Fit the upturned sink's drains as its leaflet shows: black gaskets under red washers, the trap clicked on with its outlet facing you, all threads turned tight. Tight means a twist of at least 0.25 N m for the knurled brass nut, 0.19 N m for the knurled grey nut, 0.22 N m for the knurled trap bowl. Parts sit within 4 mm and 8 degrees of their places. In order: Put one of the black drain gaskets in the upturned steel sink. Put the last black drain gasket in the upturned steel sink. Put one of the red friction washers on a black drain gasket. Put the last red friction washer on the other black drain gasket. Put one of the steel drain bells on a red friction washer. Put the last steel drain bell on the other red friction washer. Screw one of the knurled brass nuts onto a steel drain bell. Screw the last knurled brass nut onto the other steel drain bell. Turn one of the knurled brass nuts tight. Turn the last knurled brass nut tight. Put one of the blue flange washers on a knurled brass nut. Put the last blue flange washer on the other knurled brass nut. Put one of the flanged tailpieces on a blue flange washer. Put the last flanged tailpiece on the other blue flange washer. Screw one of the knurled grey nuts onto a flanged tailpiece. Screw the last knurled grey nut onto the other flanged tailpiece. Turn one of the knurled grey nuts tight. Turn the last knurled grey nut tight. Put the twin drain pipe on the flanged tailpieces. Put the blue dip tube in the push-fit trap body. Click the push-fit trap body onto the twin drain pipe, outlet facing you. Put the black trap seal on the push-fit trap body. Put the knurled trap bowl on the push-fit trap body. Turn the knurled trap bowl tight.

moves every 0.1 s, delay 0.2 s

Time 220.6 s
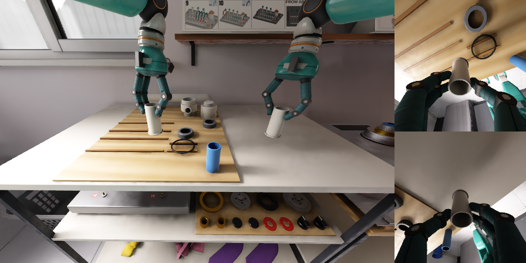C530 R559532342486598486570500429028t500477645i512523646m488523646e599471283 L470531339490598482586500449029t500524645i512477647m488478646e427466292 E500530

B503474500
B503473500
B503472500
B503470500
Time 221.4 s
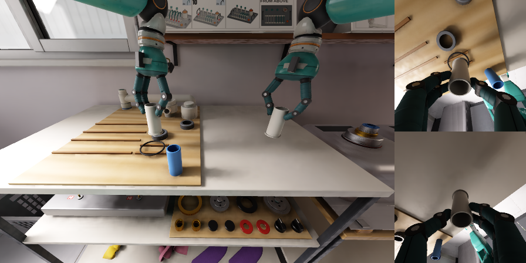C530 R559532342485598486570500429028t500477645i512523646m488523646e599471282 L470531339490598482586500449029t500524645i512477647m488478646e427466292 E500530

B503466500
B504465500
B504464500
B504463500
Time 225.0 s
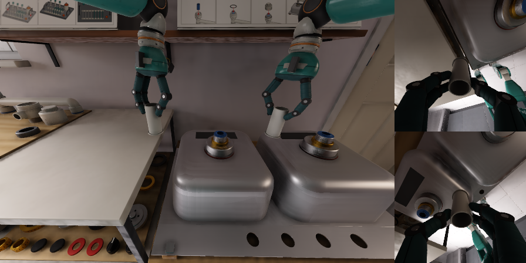C530 R559532342485598486570500429028t500477645i512523646m488523646e599471282 L470531339490598482586500449029t500524645i512477647m488478646e427466292 E500530

B503469500
B503471500
Lt500489497i500510497 B503472500
B503473500
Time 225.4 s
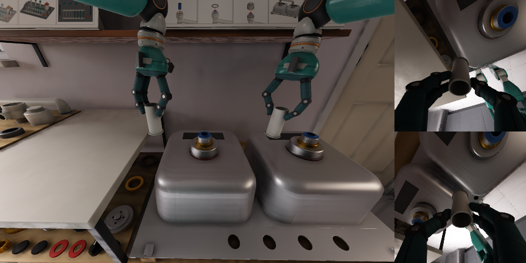C530 R559532342485598486570500429028t500477645i512523646m488523646e600471283 L470531339490598482586500449030t500524645i512477646m488478646e428466292 E500530

B503474500
B503475500
B502476500
B502477500
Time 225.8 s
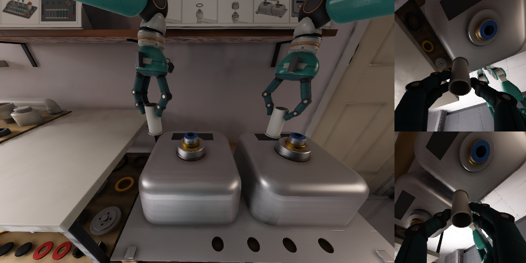C530 R559532342485598486570500429028t500477645i512523646m488523646e599471282 L470531339490598482586500449030t500525645i512477646m488478646e427466292 E500530

B502478500
B502480500
B502481500
B502482500
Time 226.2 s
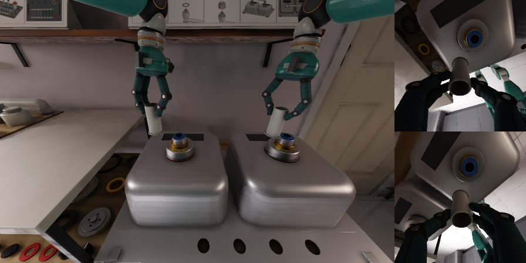C530 R559532342485598486570500429028t500477645i512523646m488523646e600471283 L470531339490598482586500449030t500525645i512477646m488478646e428466293 E500530

B502484500
B501485500
B501487500
B501488500
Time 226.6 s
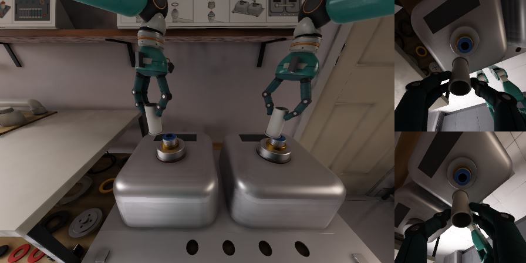C530 R559532342485598486570500429028t500477645i512523646m488523646e600471283 L470531339490598482586500449030t500525645i512477646m488478646e428466292 E500530

B501490500
B501491500
B501492500
B501494500
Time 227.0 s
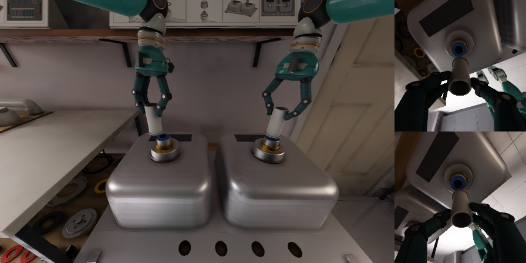C530 R559532342485598486570500429028t500477645i512523646m488523646e600471283 L470531339490598482586500449030t500525645i512477646m488478646e428466293 E500530

B501496500
B500497500
hold
L500500500
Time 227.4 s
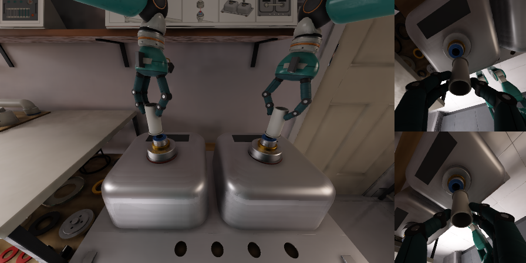C530 R559532342485598486570500429028t500477645i512523646m488523646e600471283 L470531339490598482586500449030t500525645i512477646m488478646e428466292 E500530

hold
hold
hold
hold
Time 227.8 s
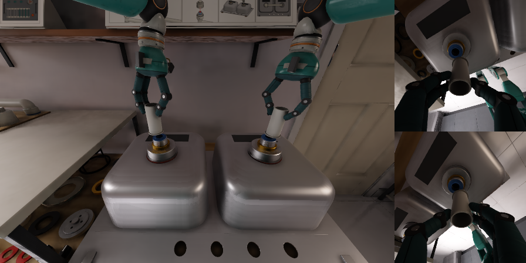C530 R559532342485598486570500429028t500477645i512523646m488523646e601471283 L470531339490598482586500449030t500525645i512477646m488478646e429466292 E500530

R501500509500500499500 L499504510501500500500
R502502518500500497500 L498508519502500500500
R502507516 L498513516
R501511508 L498515509
R501512503500500499500 L499514504
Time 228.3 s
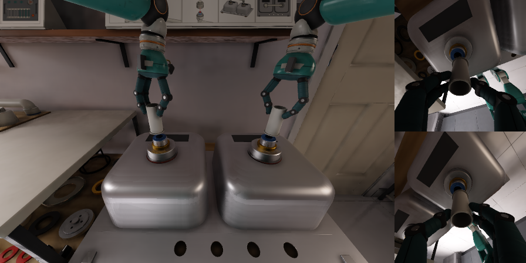C530 R559533346488598486570498429028t500477645i512523646m488523646e594472286 L470533344490598483586500449030t500525645i512477646m488478646e434468293 E500530

R501510501 L500511501501500500500
R500507500 L500509500
R500505500 L500507500
R500503500
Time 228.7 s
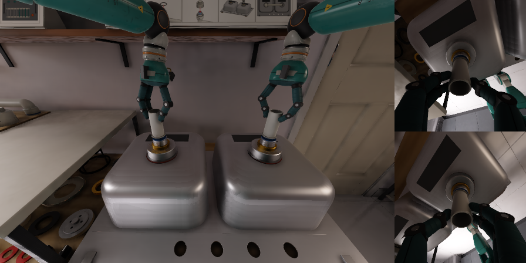C530 R560537348489598486570498429028t500477645i512523646m488523646e593473286 L469538346490598484586501449030t500525645i512477646m488478646e435470293 E500530

hold
hold
hold
Rt500507498i500493498m500493498 Lt500494499i500505499m500503499
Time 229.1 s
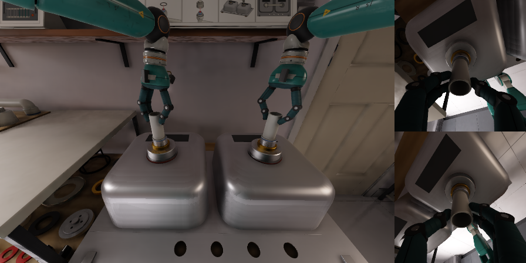C530 R560539348489598486570498429029t500477645i512523646m488523646e593474286 L469540346490598484586501449030t500525645i512477646m488478646e435471293 E500530

Rt500499500i500499500m500499500 Lt500501500i500501500m500501500
Rt500499500i500502500m500502500 Lt500502500i500499500m500498500
Rt500498500i500503500m500503500 L500501500t500503500i500497500m500497500
Rt500497500i500504500m500504500 Lt500503500i500496500m500496500
Rt500491500i500508500m500508500 Lt500507500i500492500m500491500
Rt500484500i500515500m500515500 Lt500514500i500485500m500484500
Rt500486500
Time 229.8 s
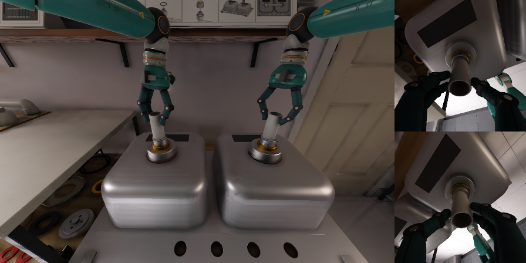C530 R560539348489598486570498429036t500473645i512527647m488527646e593474286 L469540346490598484586501449037t500528646i512473647m488475646e435471293 E500530

hold
hold
hold
hold
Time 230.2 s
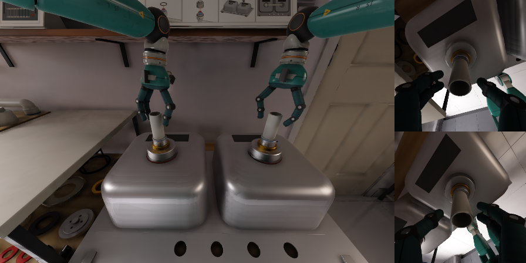C530 R560539348489598486570498429064t500459645i512540647m488540646e593474286 L469540346490598484586501449064t500541646i512460647m488460646e435471293 E500530

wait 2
R500495500 L500493500
R500486500 L500482500
R496479500501500500500 L503473497501497500500
R488479500501500499500 L509472492501493500500
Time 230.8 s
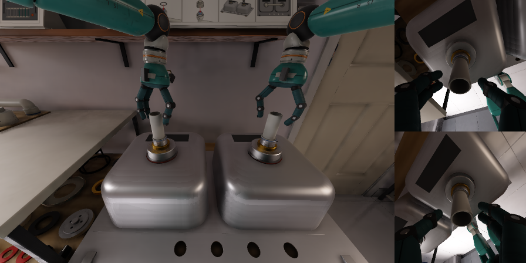C530 R560536348489598486570498429065t500458645i512541647m488541646e593473286 L469536346490598484586501449065t500541646i512459647m488460646e434469293 E500530

R476483501502500498500 L518478483503486500500
R465490503504500497500 L530490472505478499500
R457495504505500496500 L536501467506473499500
R455495504505500496500 L536511467507469499500
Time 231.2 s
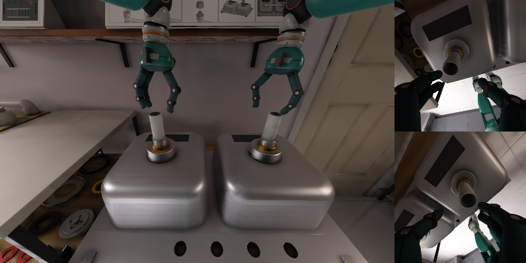C530 R550529348491599489570499429065t500458645i512541647m488541646e590469288 L477528338493599487595503468065t500541646i512459647m488460646e429464293 E500530

R456495504505499496500 L528523474507468499500
R458496503505499496500 L515538484507469498500
R464497503505500497500 L507542493506473498500
R473497502503500498500 L502534498504480499500
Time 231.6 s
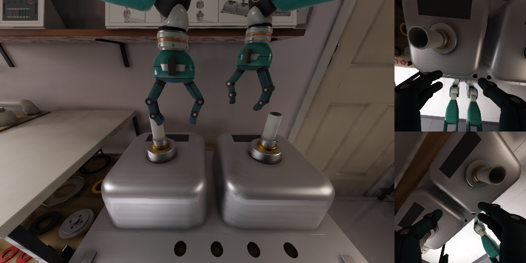C530 R531527350498600497570499429065t500458645i512541647m488541646e577467292 L489538327498600496599502514065t500542646i512459647m488460646e426468292 E500530

R485498501502500499500 L501521500502488499500
R495500501
hold
R500500500 L500500500
